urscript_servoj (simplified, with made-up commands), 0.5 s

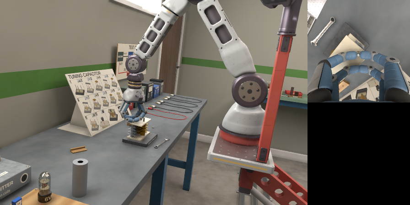R joints -3 29 122 0 29 -41, 705 22 93, 0 0 -100, 73 69 0, 5, tips 19 -11 130, 18 10 131, -18 6 129, -18 -6 129. Torso joints 482. Base. Camera 281 1070 442, 29 -93 -22, -94 -32 9
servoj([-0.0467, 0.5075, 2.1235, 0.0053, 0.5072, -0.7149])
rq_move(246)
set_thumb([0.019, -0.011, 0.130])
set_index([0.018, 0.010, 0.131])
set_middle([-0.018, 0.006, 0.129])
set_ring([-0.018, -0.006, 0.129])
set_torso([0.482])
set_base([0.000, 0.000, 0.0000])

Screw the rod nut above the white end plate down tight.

servoj([-0.0394, 0.4982, 2.1481, 0.0043, 0.4902, -0.2859])
rq_move(255)
set_thumb([0.018, -0.007, 0.128])
set_index([0.018, 0.002, 0.127])
set_middle([-0.018, 0.000, 0.126])
set_ring([-0.018, -0.001, 0.126])
set_base([0.000, 0.000, 0.0002])
